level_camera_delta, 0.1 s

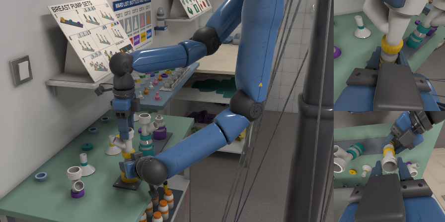R -141 477 971, 0 100 0, -20 0 -98, 45. L -140 599 971, -42 39 82, 89 0 45, 46. Base. Camera 1485, -1 39 92, 100 2 0

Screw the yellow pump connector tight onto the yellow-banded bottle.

R500502500500492500490 L500500500500500500490 B500500500
